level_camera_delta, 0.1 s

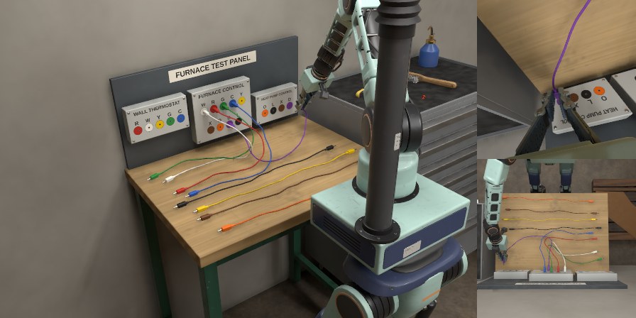R 191 682 1630, -27 82 50, -88 0 -47, 11. Base. Camera 785, -3 48 88, 100 6 0

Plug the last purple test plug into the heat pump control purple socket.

R499509503500495500489
